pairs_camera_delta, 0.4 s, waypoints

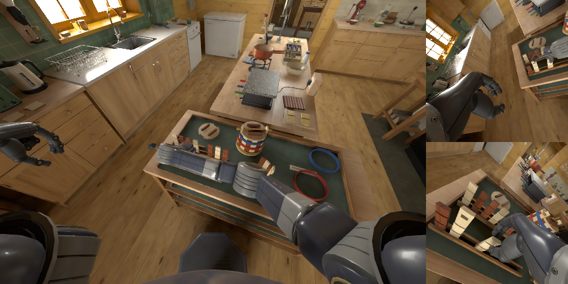R -142 82 750, 0 62 79, 35 -74 58, 23, tips 15 27 124, 24 65 125, 7 66 125, -10 40 66, -21 40 59. L -432 36 376, 0 62 78, 0 78 -62, 23, tips 15 -28 124, 24 -66 125, 6 -65 125, -10 -40 66, -21 -39 59. Base. Head 0 52. Camera 772, 0 -62 -78

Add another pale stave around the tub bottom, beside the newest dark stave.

R: position x=+0 y=+0 z=+0 rotation rx=+0.0 ry=-0.1 rz=-0.1 grip=-9 thumb thumb_x=+0 thumb_y=+5 thumb_z=+0 index index_x=+0 index_y=-5 index_z=+0 middle middle_x=+0 middle_y=-5 middle_z=+0 ring ring_x=+0 ring_y=+0 ring_z=-1 little little_x=+0 little_y=+0 little_z=+0 | L: position x=+0 y=+0 z=+0 rotation rx=+0.1 ry=+0.0 rz=+0.0 grip=-1 thumb thumb_x=+0 thumb_y=+0 thumb_z=+0 index index_x=-1 index_y=+0 index_z=+0 middle middle_x=+0 middle_y=+0 middle_z=+0 ring ring_x=+0 ring_y=+0 ring_z=+0 little little_x=+0 little_y=+0 little_z=+1 | base forward=+0 left=+0 turn_left=+0.0
